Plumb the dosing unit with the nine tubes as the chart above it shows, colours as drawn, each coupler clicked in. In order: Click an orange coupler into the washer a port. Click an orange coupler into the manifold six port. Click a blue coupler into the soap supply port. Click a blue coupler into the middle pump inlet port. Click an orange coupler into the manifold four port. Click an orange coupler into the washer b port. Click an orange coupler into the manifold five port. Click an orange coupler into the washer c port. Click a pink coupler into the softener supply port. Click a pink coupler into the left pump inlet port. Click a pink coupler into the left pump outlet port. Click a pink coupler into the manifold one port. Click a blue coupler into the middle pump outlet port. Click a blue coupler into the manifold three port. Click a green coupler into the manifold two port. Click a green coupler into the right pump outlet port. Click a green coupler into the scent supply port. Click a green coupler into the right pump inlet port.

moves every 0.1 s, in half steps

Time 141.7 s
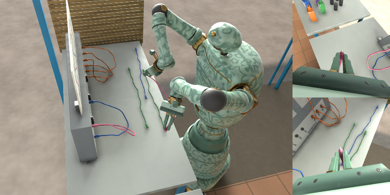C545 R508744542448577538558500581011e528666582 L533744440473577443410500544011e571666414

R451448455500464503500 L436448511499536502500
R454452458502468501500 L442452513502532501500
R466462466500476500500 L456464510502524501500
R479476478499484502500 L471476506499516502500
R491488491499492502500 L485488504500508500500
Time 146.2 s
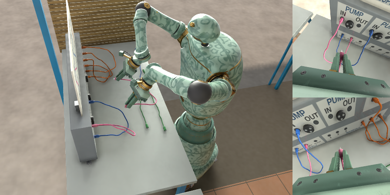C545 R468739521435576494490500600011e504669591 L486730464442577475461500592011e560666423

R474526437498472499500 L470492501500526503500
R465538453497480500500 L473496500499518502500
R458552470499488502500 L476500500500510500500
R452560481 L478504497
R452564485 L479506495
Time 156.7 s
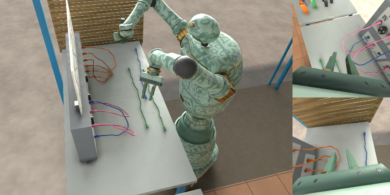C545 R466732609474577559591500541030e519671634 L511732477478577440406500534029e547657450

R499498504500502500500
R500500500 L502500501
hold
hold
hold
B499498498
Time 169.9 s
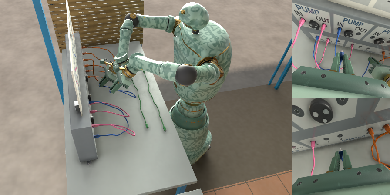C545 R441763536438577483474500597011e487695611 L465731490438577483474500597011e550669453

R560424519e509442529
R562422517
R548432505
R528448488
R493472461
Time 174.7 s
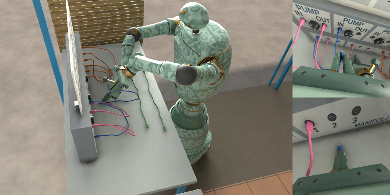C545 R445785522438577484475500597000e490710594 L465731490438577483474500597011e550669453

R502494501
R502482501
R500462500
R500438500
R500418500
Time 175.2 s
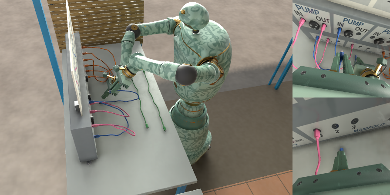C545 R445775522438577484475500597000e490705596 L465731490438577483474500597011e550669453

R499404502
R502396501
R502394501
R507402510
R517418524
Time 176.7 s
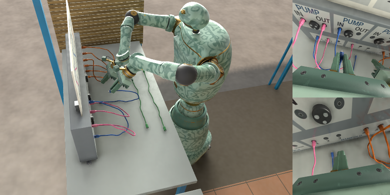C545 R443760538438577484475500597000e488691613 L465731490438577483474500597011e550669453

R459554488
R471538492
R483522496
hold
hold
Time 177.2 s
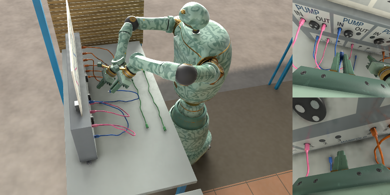C545 R436769536438577484475500597000e487699609 L465731490438577483474500597011e550669453

hold
R503502492500500500512
R506506482500500500524
R510510468
R515514459500500500506
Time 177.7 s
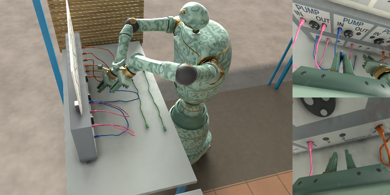C545 R438771531438577484475500597030e488700605 L465731490438577483474500597011e550669453

R515516454
R514514456499500502500
R512510467
R508506479
R504502488
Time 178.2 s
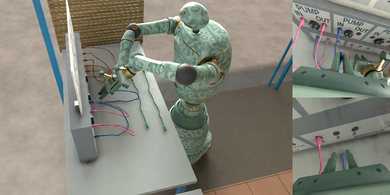C545 R440774522437576484475500597030e490704595 L465731490438577483474500597011e550669453

hold
hold
hold
R502510501
R503524502
R504534501500502500500
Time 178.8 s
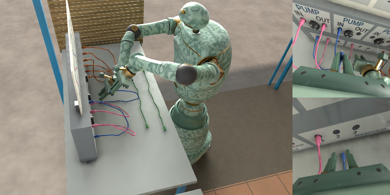C545 R440777521438576484475500597030e490706594 L465731490438577483474500597011e550669453

R503538500
R502534501
R502528501
R502520501
R502514501
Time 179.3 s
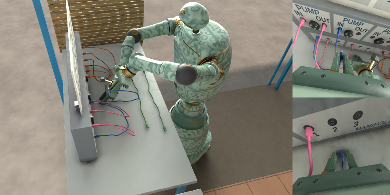C545 R441786521437576485476500597030e491712593 L465731490438577483474500597011e550669453

hold
R500502500
hold
hold
R502498501500500500470
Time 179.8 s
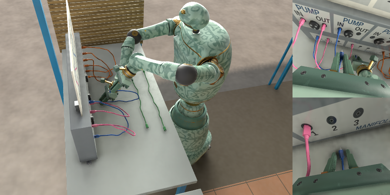C545 R441787521437576485476500597030e491713592 L465731490438577483474500597011e550669453

hold
hold
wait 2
R503490500
R503478502
R504466508
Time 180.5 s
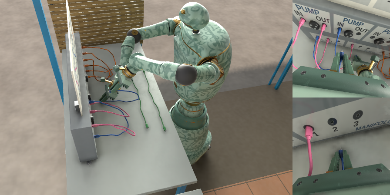C545 R441785521437576485476500597013e491711593 L465731490438577483474500597011e550669453

R500456517501500498500
R494454530501500496500
R487458540501500496500
R482464546501498496500
R480468545502498494500e490482549
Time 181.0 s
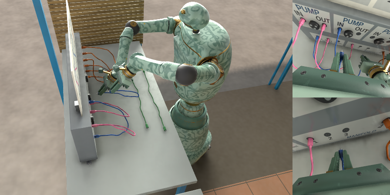C545 R438773530440578485475500597013e488702603 L465731490438577483474500597011e550669453

R484474536
R491482523
R497492510
hold
hold
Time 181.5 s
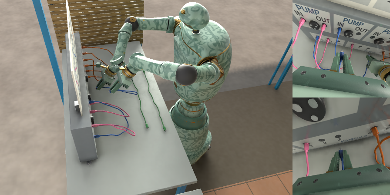C545 R436770536441579485475500597013e487700609 L465731490438577483474500597011e550669453

R502498501
R500498500
R490498497
R476500493500500497500
R470500491
R468498490
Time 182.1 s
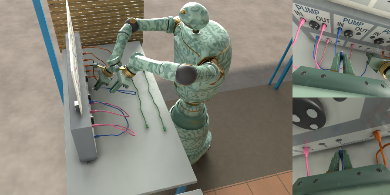C545 R432770535442580485475500597013e487702606 L465731490438577483474500597011e550669453

R471496492
R476498493
R477498494
R479498495
R477496494
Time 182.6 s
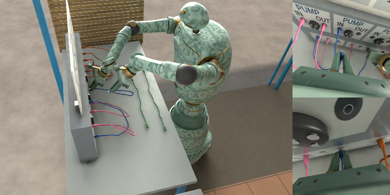C545 R426770533443581485475500597013e488704602 L465731491438576483474500597011e550669453

R470496494
R466498493
R463498491
R464498492
hold
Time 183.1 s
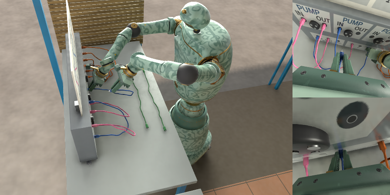C545 R424770533445583486476500597012e489706599 L466731491438576483474500597011e550669453

R483496496
R503496502
R508496503
R509496501
hold
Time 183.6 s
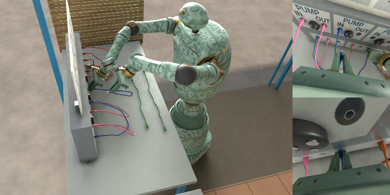C545 R424770533442580485475500597012e488704602 L464731490438577483474500597011e550669453

hold
hold
R504498501500500500510
R503496500500500500509
R510486503
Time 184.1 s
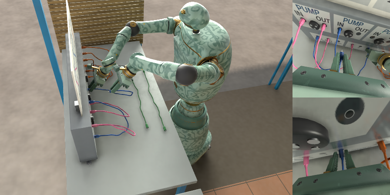C545 R425769533442580485475500597021e488704602 L465731490438576483474500597011e550669453

R520472507
R535448513
R551430514
R559418517 L500498503
R560418519501502498503 L498498506
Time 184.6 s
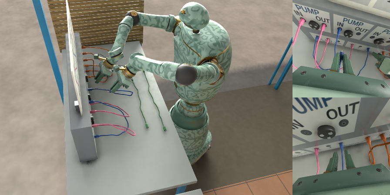C545 R437752536442580485475500597021e488691610 L465731491438577483474500597011e550669453

R555428527501510498500 L489500522
R544442534502516501500 L477504540500502500500
R530456544502526501500 L461508555
R521470554502534501500 L449514562
R517478556500538503500 L441524541
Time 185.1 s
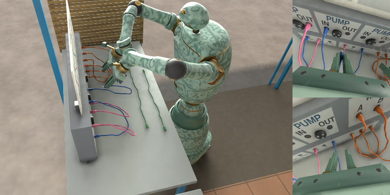C545 R446740546439579496493500600024e492677616 L456733502438577484475501597011e540670463

R517478556500538503504 L441528517
R517478556502540501500 L451524500
R517480556502540501503e510480507 L467518494
R518480557502538504500e508484506 L485510494
R518480554502536504500e510480510 L497502498
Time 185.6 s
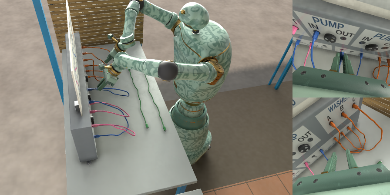C545 R450734562440577520532500595030e495671618 L445740503438577484475500597011e533676468

R514484542502530501500
R511488530502522501500
R506494516500512500500
R503498507
hold
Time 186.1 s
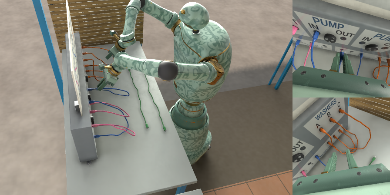C545 R452732568443577528544500590030e496668620 L445739503438577484475500597011e533676468

hold
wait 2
L487498494
L474496489
L469496488
L471498489
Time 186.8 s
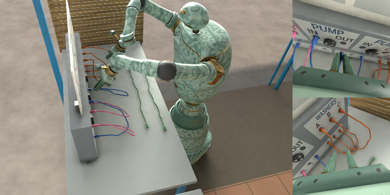C545 R452732568443577528544500590030e496668619 L441739501438577484475500597011e531678469

R502498501 L473498490
L476498493
L479498495
L481498496
L477500494
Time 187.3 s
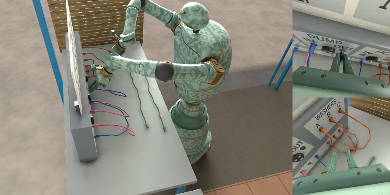C545 R453732568443577528544500590030e496668620 L435739500439577484475500597011e529681472

L471500492
L467500488499498504500
L462500488
hold
L473500490
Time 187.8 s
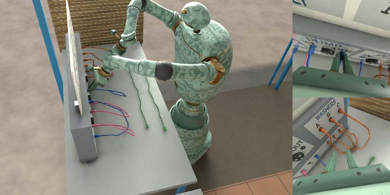C545 R454732568442577528544500590030e496668620 L433739499441579484474500597011e527683474

L489500495
L507500500
L509500501
L508500503
hold
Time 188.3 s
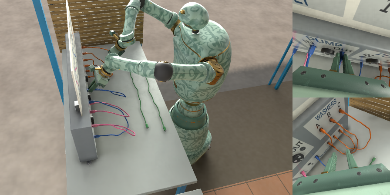C545 R452732568443577528544500590030e496668620 L433739499438576484474500597011e528681472

hold
L503500502501500498510
R504500501502502501500 L502498501
R510506510502506501500 L509486501
R517516524500512500500 L521474505
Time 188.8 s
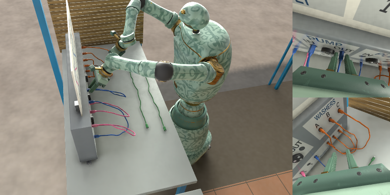C545 R453733568443577530546500589030e496668619 L434738499438577484474500597021e529680472

R530530544500522500500 L541468505500494500500
R543542557500532500500 L556472501500486500500
R550550565500536500500 L564490489500476500500
R550554568500538500500 L568510480498468499503
R552554569500538500500 L569524478498464499500
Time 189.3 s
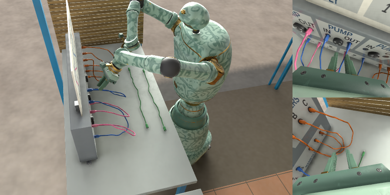C545 R464745583454577544569500572030e494671624 L449734498441577474459500591024e535671469

R552552569500538500500 L569528475500462500500
R553554567500538500500 L570528474501462498500
R552556564501538498500 L572530475500460497500
R545562554501538498500 L572532475498460499500
R533568540500538500500e481562513 L571530477498460499503e502496501
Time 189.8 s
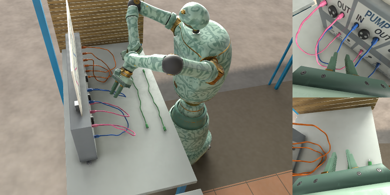C545 R477759600470577557589500546030e491681630 L466741492453577457432500573024e537668469

R521566522500532500500e482564504 L573530473500460497500e503496500
R511556508500524500500 L572530475500462497500
R506536502500516500500 L573530476500460500500
R502518501500508500500 L575530477500460500500
L574530479500460497500
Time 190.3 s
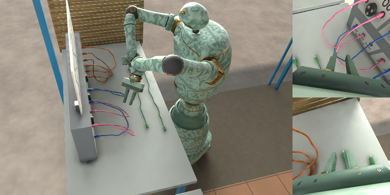C545 R481774604485576563597500523030e487693630 L487750484473577442409499541027e538668468

R503500500 L574530479500460497503
L574528479498462499500
L574528479500462500500
L567532482500462500500
L560538484500462497500
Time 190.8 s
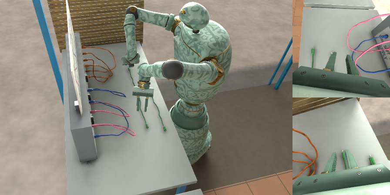C545 R481774604485576563597500523030e487693630 L506759479496577436400499506030e537673464

L544548490500462497500
L528556495500462500500
L516550499500470500500
L507540500500478500500
L503524502500488500500
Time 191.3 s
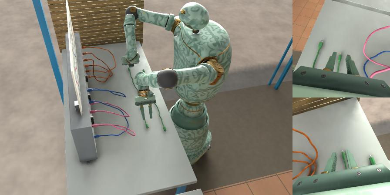C545 R481774604485577563597500523030e487693630 L514772477516577438403500475030e533685463

L502510501500496500500
hold
hold
hold
R502512501 L500510497
R503524502 L501524496500502500500
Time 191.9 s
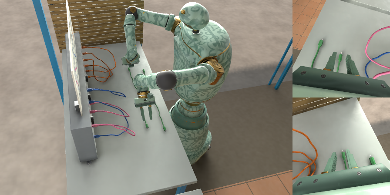C545 R481774604485577563597500523030e487694630 L514774477518577438404500473030e532686463

R503534502 L499534494
R503538502 L499538494500502500500
R503536502 L500536497
R502528501 L500528500502502501500e497528493
R500520500 L502520501e499522494
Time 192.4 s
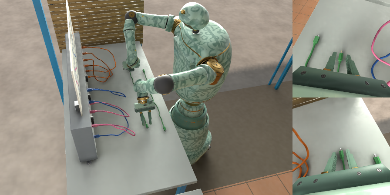C545 R481784605485576563597500523030e486701629 L513783476517576438403501475030e530694463

R500514500 L503514500
R502508501 L500506500
hold
L500500500
R500498500
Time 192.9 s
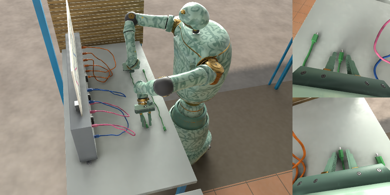C545 R481787605485576563597500523030e486702628 L513786476516577438403500475030e530695463

R500498500500500500470 L503500500500500500469
hold
hold
hold
R501496498 L500496500
R501488498 L500488500
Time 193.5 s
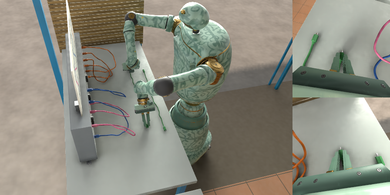C545 R481786605485576563597500523012e486702628 L513786476516577438403500475011e530695463

R502476501500498500500 L502476501499502502500
R501456498500492500500 L499456504499506502500
R501440496500486500500 L497438505500514500500
R499430492500476500500 L495430507500524500500
R498426486500468500500 L493428510498532499500
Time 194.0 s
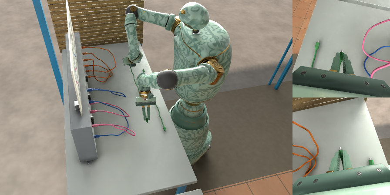C545 R481772603476577559593500538012e488691630 L512771477506577436401500489011e533684462

R493428483500466500500 L484428513498534499500
R486432478500464500500e518450503 L476432517500536500500
R475436470502462501500 L464436519500536500500
R468438462500462500500 L456440520500538500500
R465440460500462500500 L452442522500538500500
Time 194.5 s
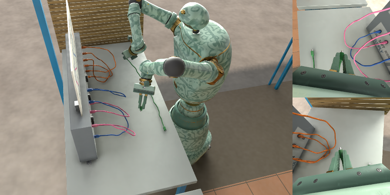C545 R475753595457577547574500568012e493676631 L503753482485577438403500524011e539669465

R465442460500464500500 L452442522500536500500
R463442459500464500500 L451442524500536500500
R463442459500462500500 L451444524502536501500
R465444460500462500500 L450446526502538501500
R468448462499462502500 L451452531502538501500
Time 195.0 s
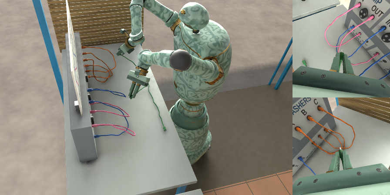C545 R465738584443577529545500589011e498667633 L490738489464577447418500557011e545661466

R470460469499462502500 L451468541499536502500
R473470479500462500500 L450484553499536502500
R476480485500462500500 L451500566502538501500
R479486488498462499500 L452508571502538501500
R482490487498462499500 L452512574502538501500
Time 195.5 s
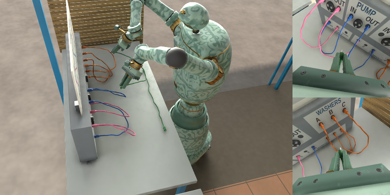C545 R458731578436577507510500599011e501666642 L476736505448577463442500581011e541661471

R484490488500462500500 L451514576500538500500
R484490488499464502500 L452514574500538500500
R484490488499464502500 L453516570502536501500
R483492490500470500500 L452524557502530501500
R481494492500478500500 L451536538502522501500
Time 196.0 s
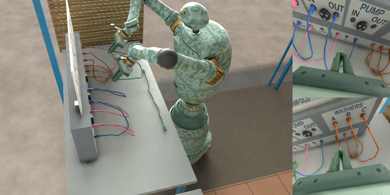C545 R453729575437577486478500598011e502670651 L462742523439577481470501596011e532668479

R480500490500486500500 L450552516502514501500
R479504492 L449564496
R477504494 L449570488
R477504494 L449572486
R479506495 L452570485
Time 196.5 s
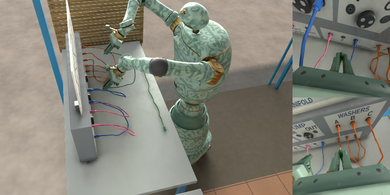C545 R447730574438577484475500597011e500673650 L449757523438577484475500597011e524683482

R482504494 L454564485
R486502495 L468548487
R491500496 L481532492
L491516496
hold
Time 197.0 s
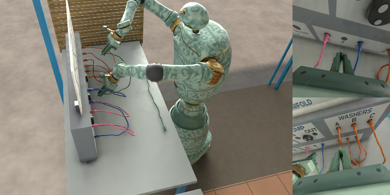C545 R443731573438577484475500597011e499674649 L440769520438577484474500597011e520693485

R502500501
hold
hold
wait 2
L486498495
L471498492
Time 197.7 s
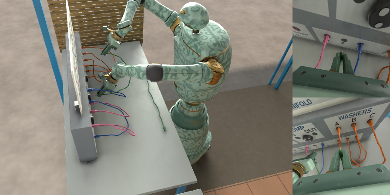C545 R443731573438577484475500597011e499674649 L438769520438577483474500597011e520694485

L467500491
L467498491
L471496492
L476498493
L479498495
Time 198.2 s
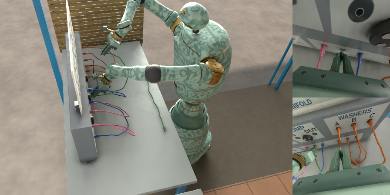C545 R443731573438577484475500597011e499674649 L431769518438577484474500597011e519698488

L479498495
L479498492
L473498490
L468498490
L467498488
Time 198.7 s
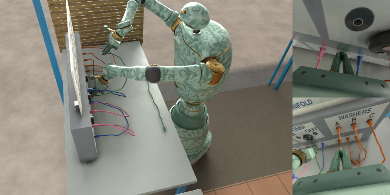C545 R444731573437576484475500597011e499674649 L428769517440579484474500597011e518701491

hold
L473498490
L489498495
L506498499
L510498500
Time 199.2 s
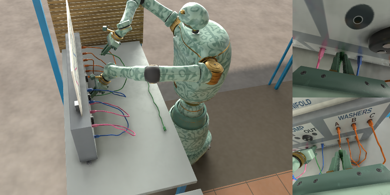C545 R443732573438577484475500597011e499674649 L428769517438577484474500597011e518700489

hold
hold
hold
hold
L504498501500500500510
L503496502
